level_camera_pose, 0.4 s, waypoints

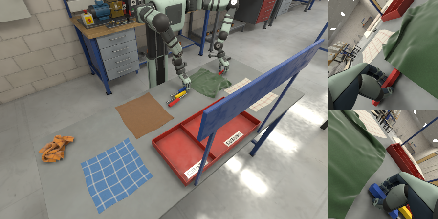R 149 757 942, -1 100 0, 63 0 -78, 19, tips 13 19 105, 18 51 106, 4 51 106, -11 54 102. L 452 756 1143, 0 100 0, -61 0 79, 16, tips 13 -24 104, 17 -53 105, 3 -52 105, -11 -50 102. Base. Camera 770, -1 72 69, 100 1 0
R537689486499600500563500422019t500500500i500500500m500500500r500500500 L613689536500600500439500579016t500500500i500500500m500500500r500500500 B500500500

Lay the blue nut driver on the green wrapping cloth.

R537689486499600500563500422001t502522494i500485495m500492497r501497500 L613689536500600500439500579001t501481493i500512496m501505498r501502499
